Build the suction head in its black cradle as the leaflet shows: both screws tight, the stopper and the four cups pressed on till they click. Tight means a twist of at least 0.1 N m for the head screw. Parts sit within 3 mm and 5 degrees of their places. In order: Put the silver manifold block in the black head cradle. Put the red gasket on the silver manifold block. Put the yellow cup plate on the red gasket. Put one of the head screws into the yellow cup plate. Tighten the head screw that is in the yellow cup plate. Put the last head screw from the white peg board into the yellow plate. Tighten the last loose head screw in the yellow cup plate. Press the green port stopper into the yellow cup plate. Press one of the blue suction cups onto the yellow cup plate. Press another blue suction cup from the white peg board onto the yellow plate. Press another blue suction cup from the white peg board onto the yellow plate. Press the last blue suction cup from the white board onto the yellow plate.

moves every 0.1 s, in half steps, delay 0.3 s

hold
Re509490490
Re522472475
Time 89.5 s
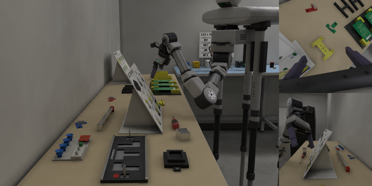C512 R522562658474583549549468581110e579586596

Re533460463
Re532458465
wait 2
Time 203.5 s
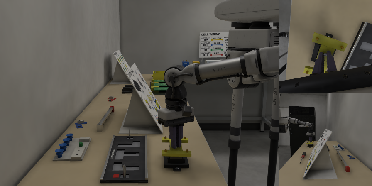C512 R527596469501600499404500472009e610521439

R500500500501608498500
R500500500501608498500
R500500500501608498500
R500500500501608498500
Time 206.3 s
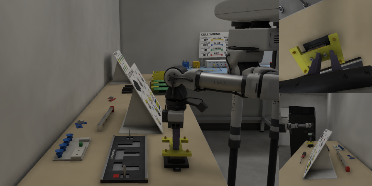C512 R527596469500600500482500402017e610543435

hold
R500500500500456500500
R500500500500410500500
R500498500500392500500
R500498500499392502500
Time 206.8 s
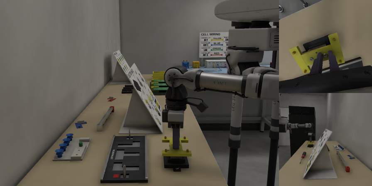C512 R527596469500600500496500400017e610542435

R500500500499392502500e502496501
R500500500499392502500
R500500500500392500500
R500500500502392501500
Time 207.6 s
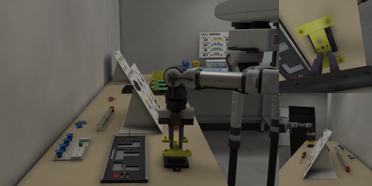C512 R527596469500600500600500501017e611538435

R500500500500392500500
R500500500500394500500e500492500
R500500500499394502500
R500500500499392502500
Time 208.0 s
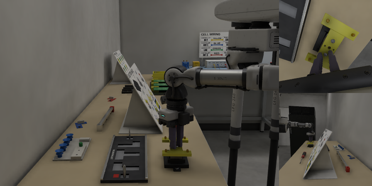C512 R527596469501600499568500574017e610534436

R500498500499392502500
R500500500499392502500
R500500500501392502500
R499500502501392502500
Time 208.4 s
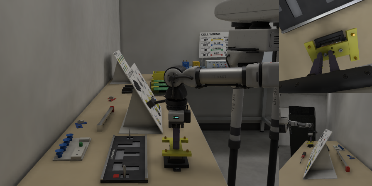C512 R527596469501600499493501600017e610531436

R500500500500392500500
R500500500500392500500
R500500500499392502500e499484504
R500500500499392502500
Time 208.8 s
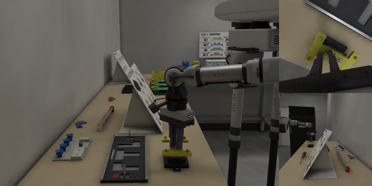C512 R527596469500600500423501564017e610527437

R500500500500392500500
R500500500500392500500
R500500500499392502500
R500500500499400502500
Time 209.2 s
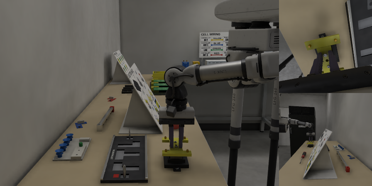C512 R527596469501600499401501487017e610522438

R500500500500438500500
R500500500500478500500
hold
R500498500500500500482
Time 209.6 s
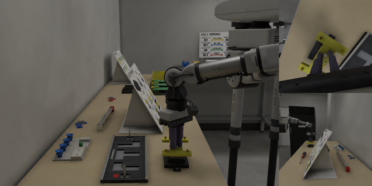C512 R527596469501600499430500428017e609517440

hold
hold
hold
hold
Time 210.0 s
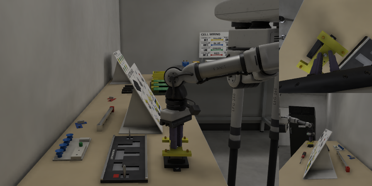C512 R527596469501600499432500427010e609517440

hold
R500502500500546500500e504520495
R500502500500592500500
R500502500501606498500
R500502500501608498500
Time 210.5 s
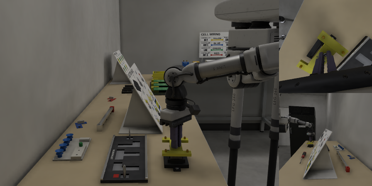C512 R527596469501600499422500437009e610518439

R500502500501610498500
R500502500501608498500
R500502500501608498500
R500502500501608498500e504526493
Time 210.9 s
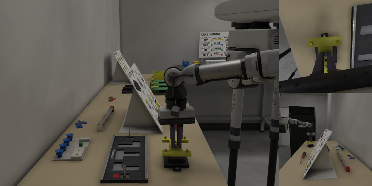C512 R527596469501600499401501513009e610523438

R500502500501608498500
R500502500501608498500
R500502500501608498500
R500502500501608498500
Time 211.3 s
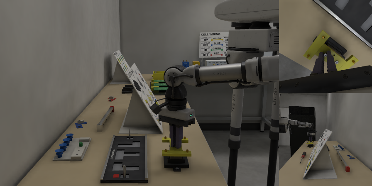C512 R527596469501600499433501575009e610527437

R500502500501608498500
R500502500501608498500e504524495
R500502500501608498500
R500502500501608498500
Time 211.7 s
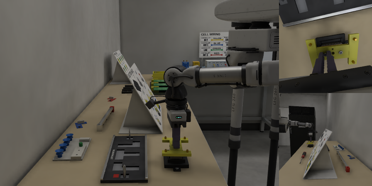C512 R527596469501600499509501600009e610531436

R500502500501608498500
R500502500501608498500
R500502500501608498500
R500502500501608498500
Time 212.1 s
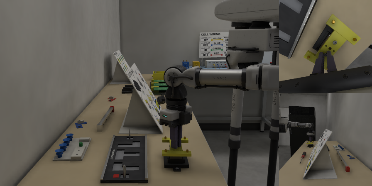C512 R527596469500600499584500554009e610535436

R500502500501608498500e501518498
R500502500501608498500
R500502500501608498500
R500502500501608498500
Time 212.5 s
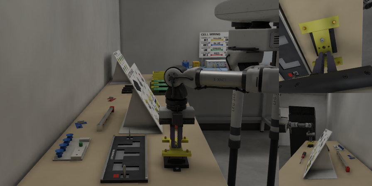C512 R527596469500600499599500486009e611537435

R500502500501608498500
R500502500499608498500
R500502500498608499500
R500502500500600500514
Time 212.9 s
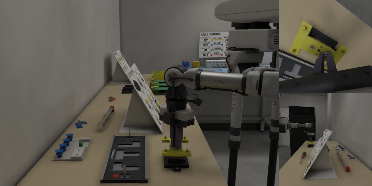C512 R527596469500600500549500413009e611541435

R500502500501562498508
R500502500500522500500
R500502500500504500500
hold
